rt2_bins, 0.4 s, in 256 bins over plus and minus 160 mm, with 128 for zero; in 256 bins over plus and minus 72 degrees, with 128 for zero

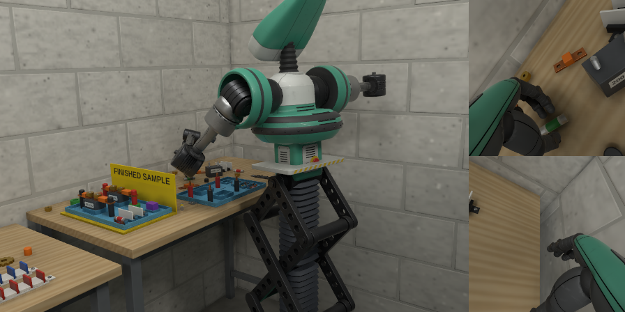R 417 -372 192, 0 0 -100, 98 -17 0, 96, tips 15 -12 123, 21 106 124, 4 106 125, -13 107 122, -28 104 102. L 567 71 25, 0 0 -100, -96 27 0, 28, tips 15 -25 124, 24 -68 125, 6 -68 125, -10 -40 66, -22 -39 60. Base. Camera -1055 1123 502, 76 -62 -20, -63 -77 -3

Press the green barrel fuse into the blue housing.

0 128 128 128 128 128 128 0 128 128 128 128 128 128 128 128 128 128 128 128 128 128 128 128 128 121 128 128 128 182 128 128 128 128 128 128 128 128 128 128 128 128 128 128 128 128 128 128
